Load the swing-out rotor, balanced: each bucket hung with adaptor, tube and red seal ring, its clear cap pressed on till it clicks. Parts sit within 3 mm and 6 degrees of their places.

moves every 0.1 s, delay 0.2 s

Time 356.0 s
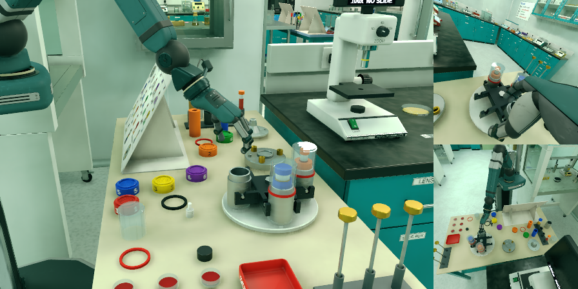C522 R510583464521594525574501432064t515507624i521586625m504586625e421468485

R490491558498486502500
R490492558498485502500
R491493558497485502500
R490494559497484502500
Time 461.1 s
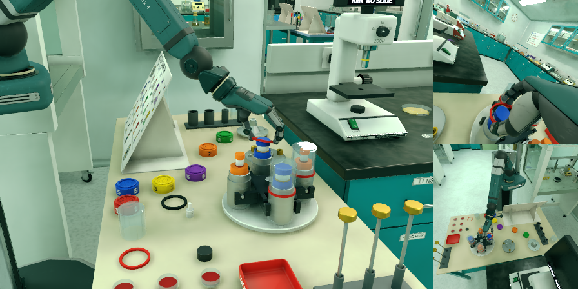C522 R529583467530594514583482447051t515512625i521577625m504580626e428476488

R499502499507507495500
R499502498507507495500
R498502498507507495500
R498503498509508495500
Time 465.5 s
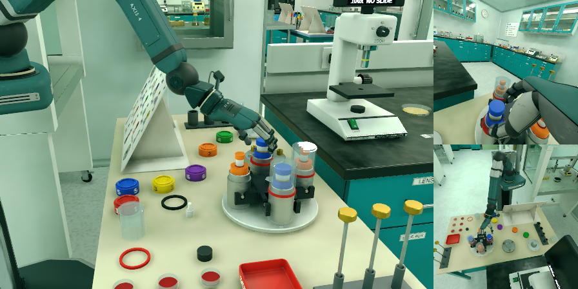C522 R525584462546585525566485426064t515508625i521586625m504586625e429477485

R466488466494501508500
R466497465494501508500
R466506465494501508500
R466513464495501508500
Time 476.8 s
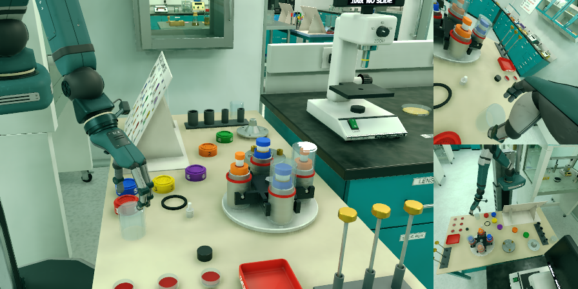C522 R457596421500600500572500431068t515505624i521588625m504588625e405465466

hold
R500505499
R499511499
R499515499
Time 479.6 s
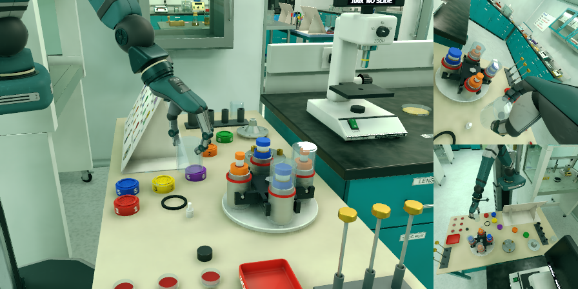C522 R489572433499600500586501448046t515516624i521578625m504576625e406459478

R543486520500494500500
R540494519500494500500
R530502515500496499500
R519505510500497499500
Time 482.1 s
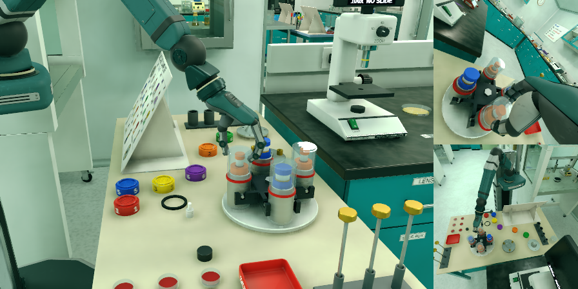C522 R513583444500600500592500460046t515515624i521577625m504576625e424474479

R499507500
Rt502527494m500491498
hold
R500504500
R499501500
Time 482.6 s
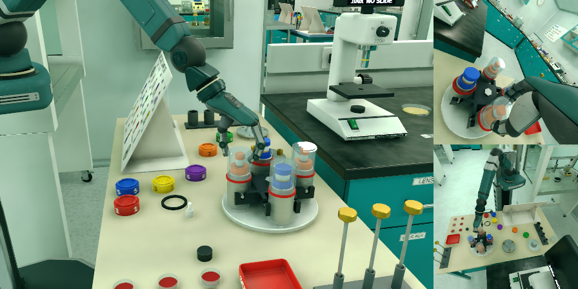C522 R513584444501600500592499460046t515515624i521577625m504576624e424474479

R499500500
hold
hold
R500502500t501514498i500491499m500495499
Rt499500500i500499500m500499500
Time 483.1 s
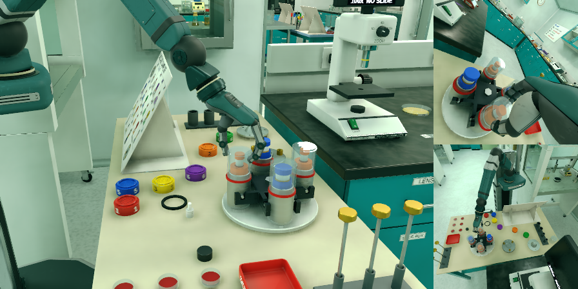C522 R513583444500600500592500460046t515515624i521577625m503576625e424474479

Rt500498500i500502500m500502500
R500500500t500496500i500504500m500504500
R499492500t500490500i500510500m500511500
R500482502500499500500i500511500m501511500
R500475511500498500500t500494500i500506500m501507500
R501473522500496500500t500499500i500501500
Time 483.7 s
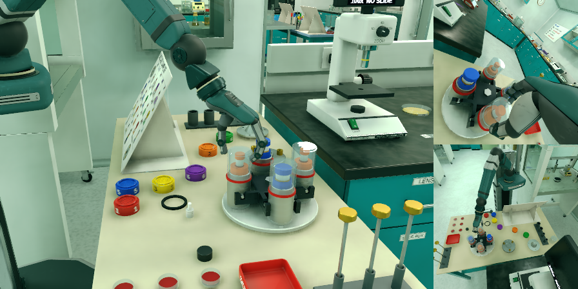C522 R513582444500600500592500460061t515508624i521585625m503584625e423473479

R502483536500494500500t500501500
R502495548500492500500i500499500
R503503555500491500500
R503506556500490500500
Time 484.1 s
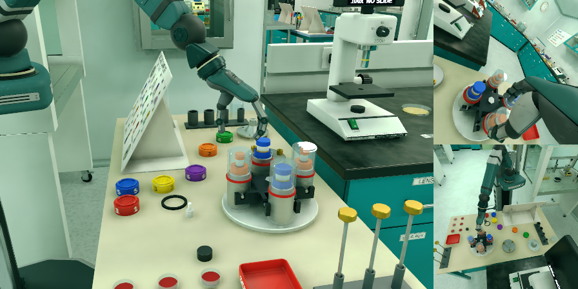C522 R513573455500600500594500466068t515505624i521588625m504588625e419467484

R502507556500490500500
R502508557500490500500
R503507557500490500500
R503508557501490501500
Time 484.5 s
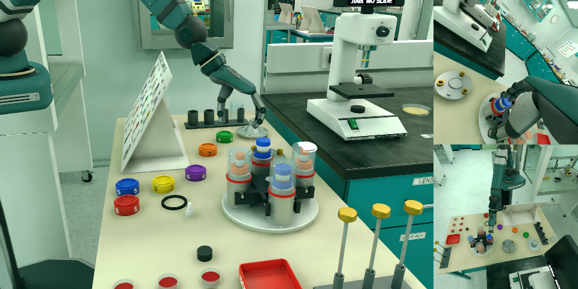C522 R514576477500600499598499480067t515506624i521588625m504588625e420465492

R503508557501490500500
R502508557500490500500
R502508557500490500500
R502507557500490500500
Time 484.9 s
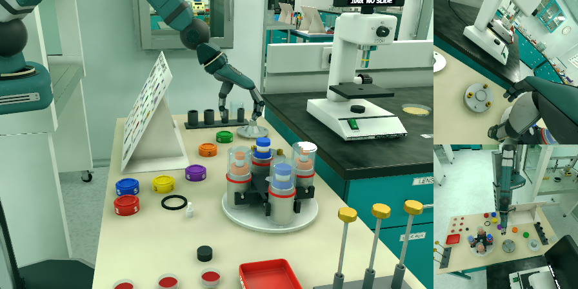C522 R515579503500600499600500497067t515506624i521588625m504588625e422466503

R502508558500490500500
R502508558500490500500
R502508557500490500500
R502507557500490500500
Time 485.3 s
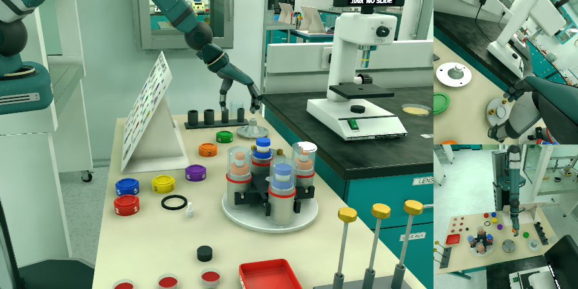C522 R516582523500600499600500509067t515506624i521588625m504588625e424468510

R501508557501491500500
R501508557501491500500
R502508557500491500500
R502508557500491499500
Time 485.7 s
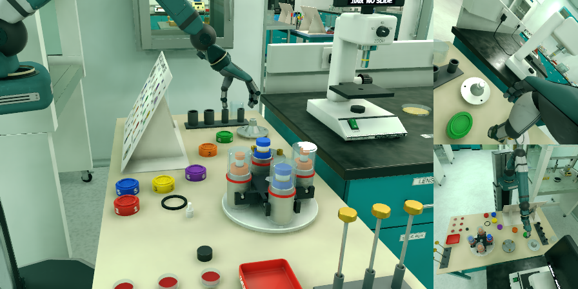C522 R517586548500600500597500525067t515506624i521588625m504588625e427474522

R501507557501491499500
R501507557501491500500
R501508556500492500500
R502508556500492500500
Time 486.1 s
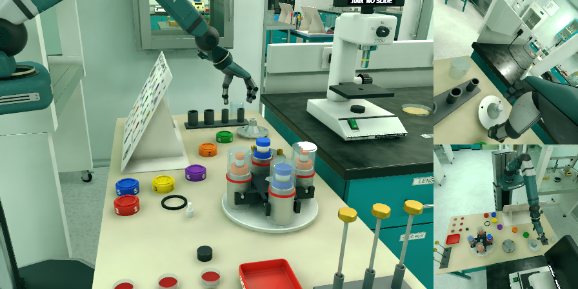C522 R518589568500600500593500536067t515506624i521588625m504588625e429479529

R501508556501492499500
R501508556501492499500
R501509554500493500500
R501509551500493500500
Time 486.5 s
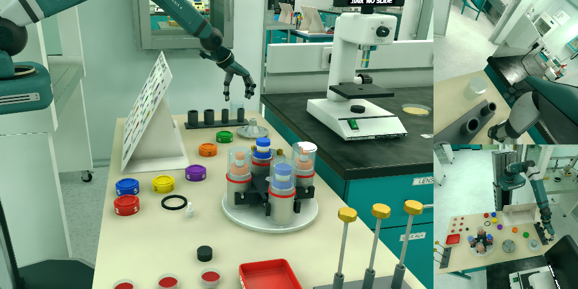C522 R519592591500600500588500547067t515506624i521588625m504588625e431488539

R501509539501495499500
R500507526501497499500
R500504513
hold
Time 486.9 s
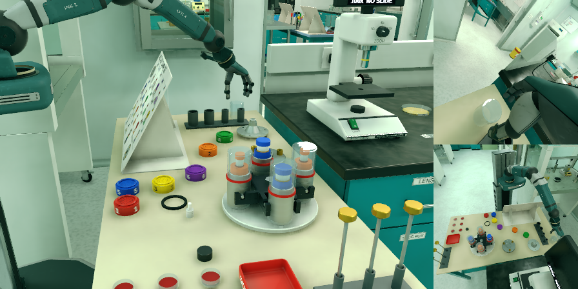C522 R520596609500600499584500554067t515506624i521588625m504588625e432501548

hold
hold
R499505500
R499511500
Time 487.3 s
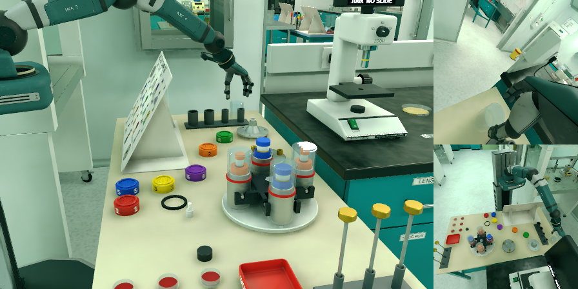C522 R520596611500600500584500555067t515506624i521588625m504588625e432503550

R499515500
R500516500t500506500i500495500m500495500
R500514499
R500511499i500495500m500495500
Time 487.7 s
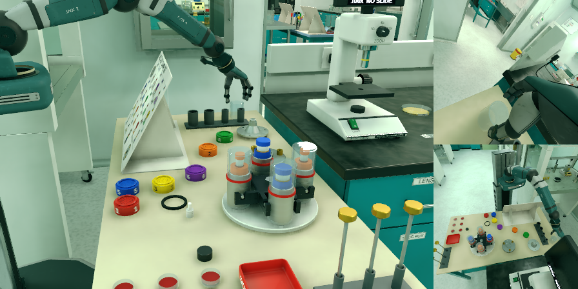C522 R520601612500600500584500555067t515506624i521588625m504588625e432505550

R500507500t500505500i500495500m500495500
R500504500t500504500i500495500m500495500
Rt500504500i500495500m500495500
Rt500504500i500495500m500495500
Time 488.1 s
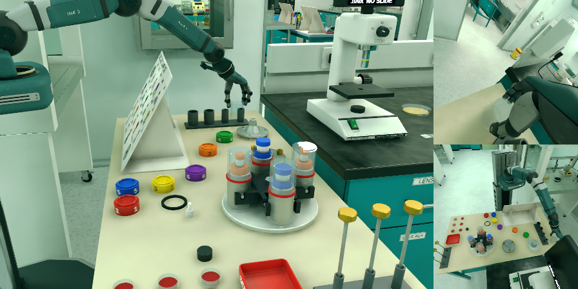C522 R520605611500600500584500554054t515512624i521581625m504581625e433509551

Rt499500500i500499500m500501500
Rt500510499i500495500m500498500
R500499500t501520497i500489498m500495499
R500492499t502527494i499484497m500492498
R500481496t502525495i499484497m500491498
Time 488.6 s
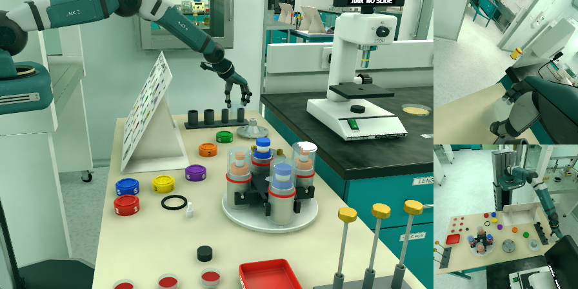C522 R519605611500600500584500554050t515514624i521578625m504579625e433509551

R501466490500501500500t502526494i499482496m500489497
R501457483500503500500m500489498
R502458472500504501500
R502466463500505501500
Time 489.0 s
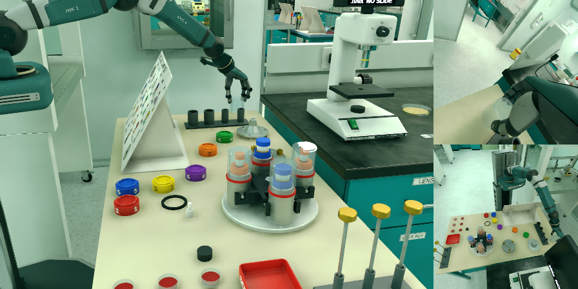C522 R520598610501600500584500554046t515516624i521577625m504578625e432503549

R503477454500506500500
R504485447500508500500
R504490443500508501500
R504491442499508501500
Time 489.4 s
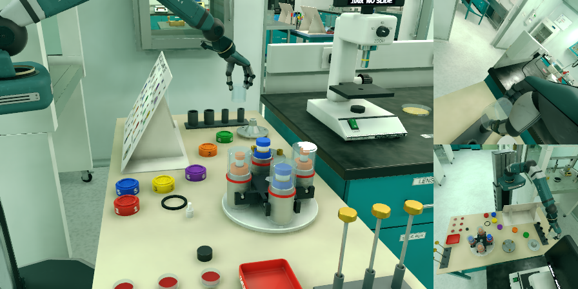C522 R520584595501600500588499548046t515516624i521577625m504578625e429488541

R504491442499509501500
R505491442500509500500
R505491443500509500500
R504491442500509500500
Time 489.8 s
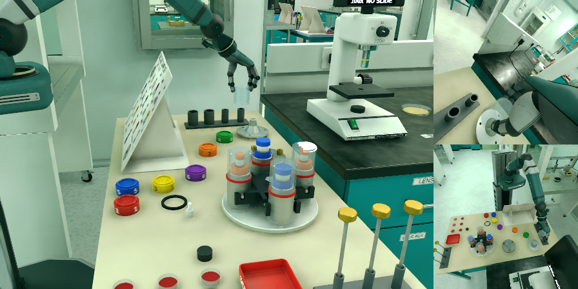C522 R522580572500600500593500537046t515516624i521577625m504578625e428478531

R504491442500509501500
R504491442500509501500
R505491442500510500500
R505491442500510500500
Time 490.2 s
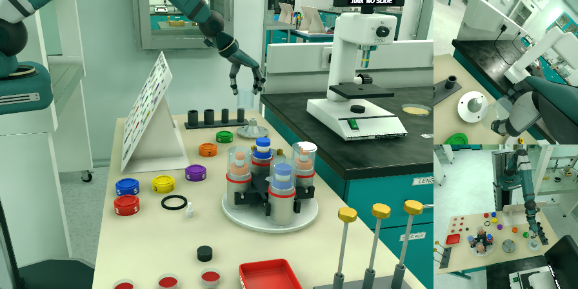C522 R523576549500600500597499524046t515516624i521577625m504578625e426473521

R504491441499510500500
R504491441499510500500
R504491442500510500500
R504491442500510500500
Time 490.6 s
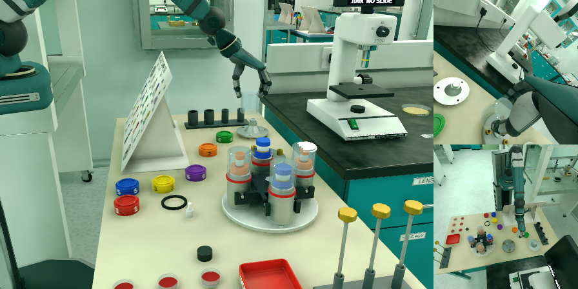C522 R525572526500600501600500509046t515516624i521577625m504578625e425469512

R504491441499510500500
R503491441499509500500
R503491441500510500500
R503492442500510500500
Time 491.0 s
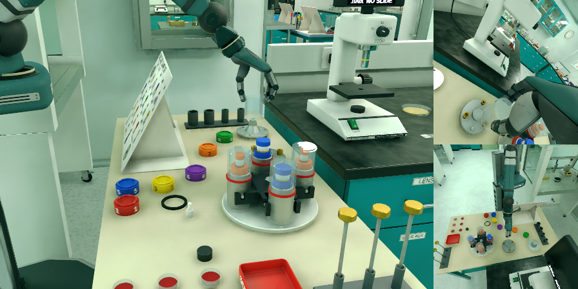C522 R527569503500600501600500495046t515516624i521577625m504578625e424468503

R504495443500509500500
R503498446499508500500
R502502459500506500500
R501504473500504500500
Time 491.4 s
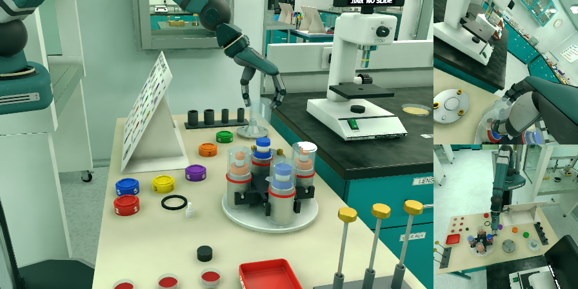C522 R528566479500600501598500481046t515516624i521577625m504578625e424469494

R500503486
R500501494
hold
R500500500500500500500
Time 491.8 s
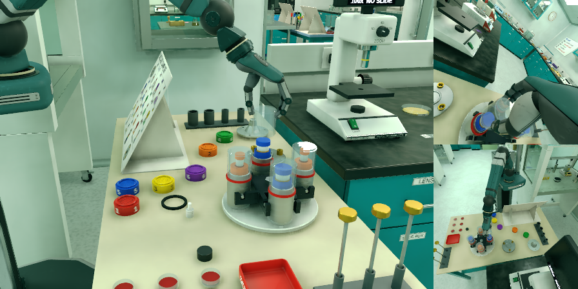C522 R529567467500600500597500475046t515516624i521577625m504578625e425471490

R500501500
R499503500
R499507499500500499500
R499511499
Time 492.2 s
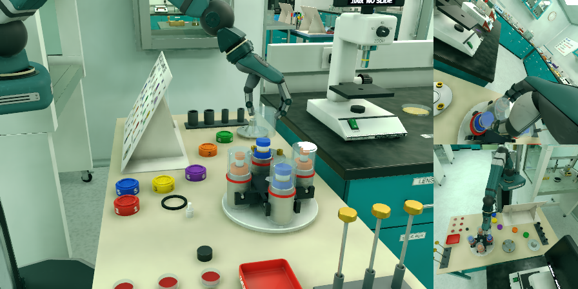C522 R529567467500600500597500475046t515516624i521577625m504578625e425471490

R500515499
R500518500
R500519500
R499519500
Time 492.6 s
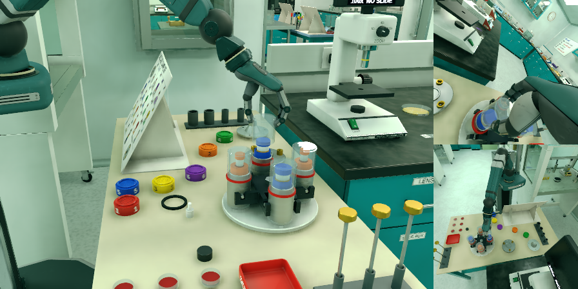C522 R529572466501600500597499475046t515516624i521577625m504578625e426473489

R500517500
R500514500
R500510500
R500507500
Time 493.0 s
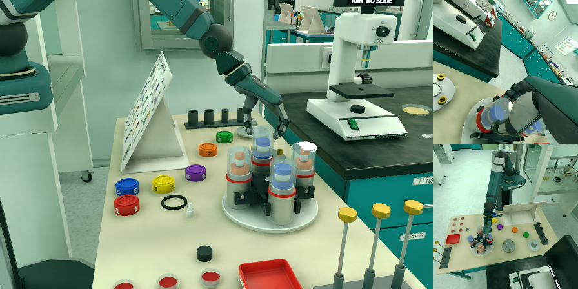C522 R528580466501600500597499475046t515516624i521577625m504578625e429476488

R499506500
R500505500
R500503500
R500503500
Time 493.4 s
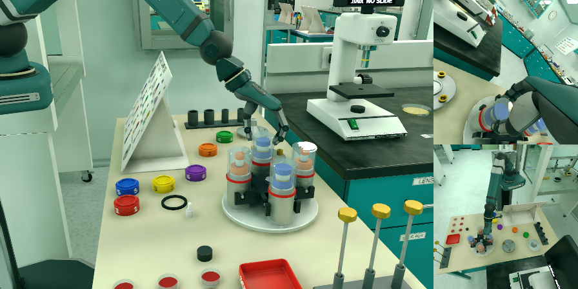C522 R528583467501600500597499475046t515516624i521577625m504578625e430478488

R500505500
R500506500
R500508500
hold
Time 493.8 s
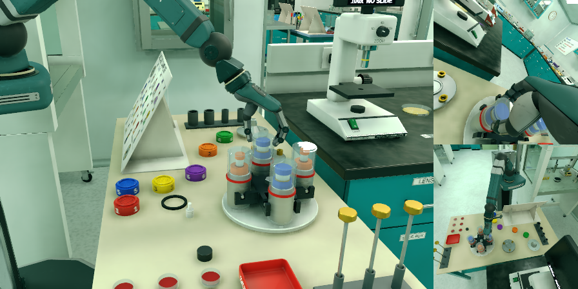C522 R529584467501600500597499475046t515516624i521577625m504577625e431479488

hold
R499504499
R499501499
R500501500
R500501500
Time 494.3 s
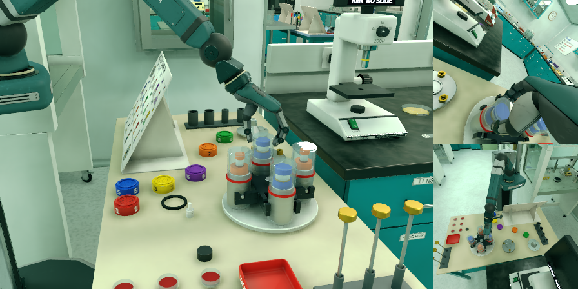C522 R529584467501600500597499475046t515516624i521576625m504577625e431479488

hold
hold
Rt500514498i499492499m501495499
R500502500t500501500i500499500m500499500
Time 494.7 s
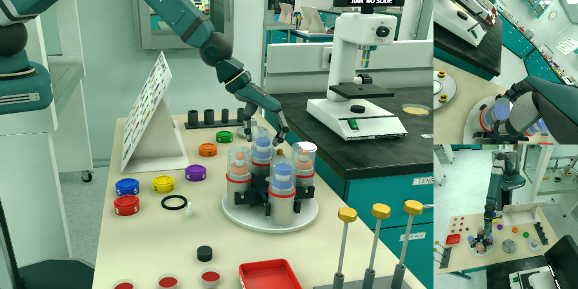C522 R529584467501600500597499475046t515516624i521576625m504577625e431479488

Rt500498500i500502500m500502500
R500500500t500496500i500504500m500504500
R499493500t500490500i500510500m500511500
R499482500t500490500i500512500m500510500
R495468501t500494500i500507500m500506500
R489460503t500497500i500504500m500503500
R479457505t500493500i500507500m500508500
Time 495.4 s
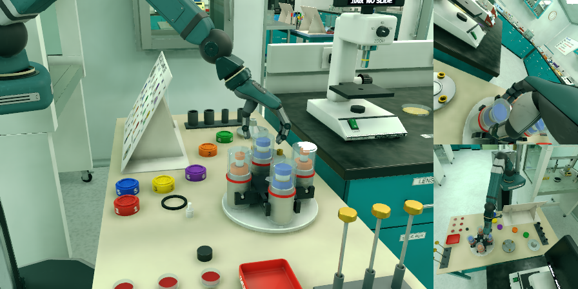C522 R528580466501600500597499475065t515506624i521586625m504587625e429477488

R471458507500500501500
R467461508
R467464508
R474472506
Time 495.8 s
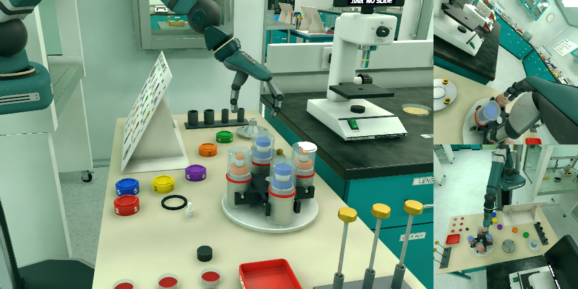C522 R521564468501600500597499475080t515499624i521594625m504594625e419465491

R482481504
R491491502
hold
hold
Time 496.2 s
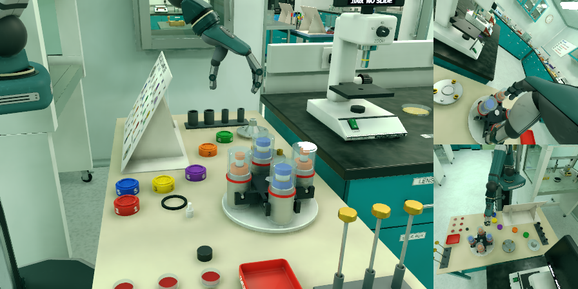C522 R510552471501600500597499475083t515497624i521596625m504596625e406455494

hold
hold
hold
hold
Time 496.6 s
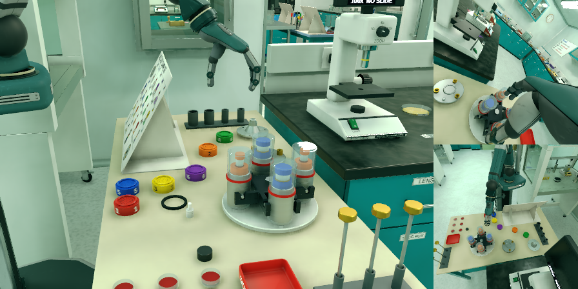C522 R509551471500600500597500475083t515497624i521596625m504596625e406455494

hold
hold
hold
hold
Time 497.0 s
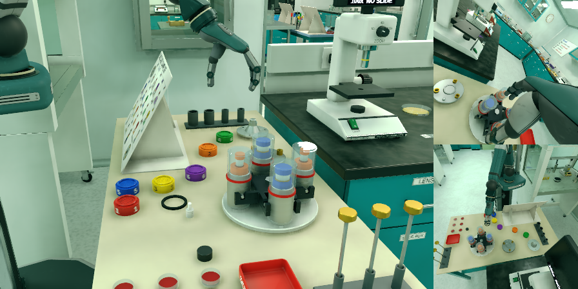C522 R509551471500600500597500475083t515497624i521596625m504596625e406455494

hold
hold
hold
hold
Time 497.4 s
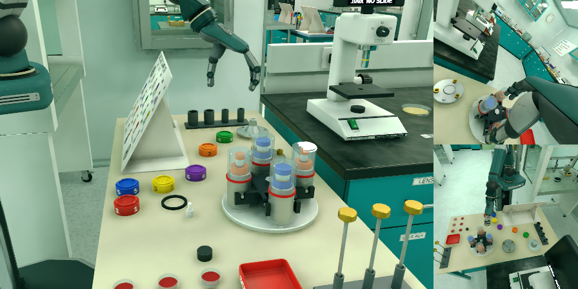C522 R509551471500600500597500475083t515497624i521596625m504596625e406455494

done
